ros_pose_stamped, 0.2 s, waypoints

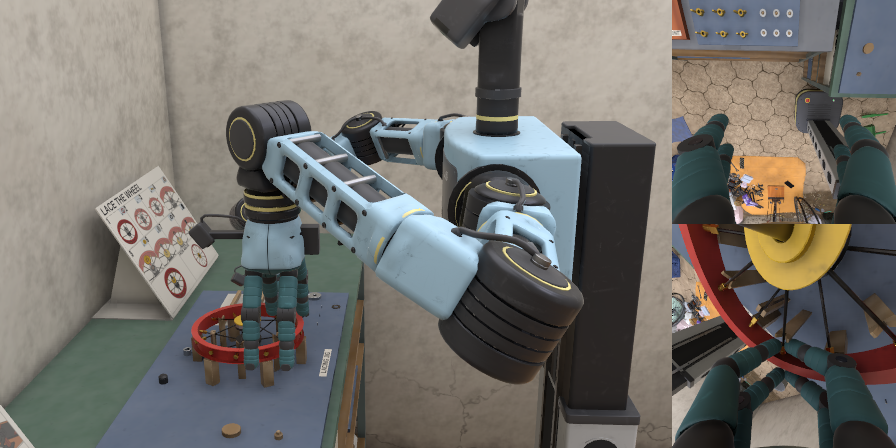R 401 -236 88, -43 23 -87, 56 -69 -46, 2, tips 19 -10 130, 19 8 130, -19 8 131, -19 -7 131. L 332 340 334, 0 0 -100, 0 -100 0, 112, tips 19 66 131, 19 -66 131, -19 -66 131, -19 66 131. Base. Camera 202 1058 683, 8 -95 -30, -100 -8 -2
right_pose: {position: {x: 0.4010, y: -0.2357, z: 0.0879}, orientation: {x: -0.904, y: -0.346, z: 0.165, w: 0.189}}
right_gripper: {position: 0.0021}
right_thumb: {thumb_x: 0.0188, thumb_y: -0.0099, thumb_z: 0.1296}
right_index: {index_x: 0.0186, index_y: 0.0083, index_z: 0.1296}
right_middle: {middle_x: -0.0186, middle_y: 0.0078, middle_z: 0.1309}
right_ring: {ring_x: -0.0186, ring_y: -0.0065, ring_z: 0.1311}
left_pose: {position: {x: 0.3315, y: 0.3398, z: 0.3336}, orientation: {x: -1.000, y: 0.000, z: 0.001, w: 0.000}}
left_gripper: {position: 0.1117}
left_thumb: {thumb_x: 0.0186, thumb_y: 0.0661, thumb_z: 0.1310}
left_index: {index_x: 0.0186, index_y: -0.0661, index_z: 0.1310}
left_middle: {middle_x: -0.0186, middle_y: -0.0661, middle_z: 0.1310}
left_ring: {ring_x: -0.0186, ring_y: 0.0661, ring_z: 0.1310}
base: {forward: 0.0000, left: 0.0000, turn_left: 0.000}

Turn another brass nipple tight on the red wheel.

right_pose: {position: {x: 0.4002, y: -0.2340, z: 0.0890}, orientation: {x: -0.922, y: -0.327, z: 0.154, w: 0.137}}
right_gripper: {position: 0.0002}
right_thumb: {thumb_x: 0.0187, thumb_y: -0.0070, thumb_z: 0.1286}
right_index: {index_x: 0.0186, index_y: 0.0061, index_z: 0.1287}
right_middle: {middle_x: -0.0186, middle_y: 0.0067, middle_z: 0.1304}
right_ring: {ring_x: -0.0186, ring_y: -0.0053, ring_z: 0.1306}
left_pose: {position: {x: 0.3314, y: 0.3400, z: 0.3338}, orientation: {x: -1.000, y: 0.000, z: 0.001, w: 0.000}}
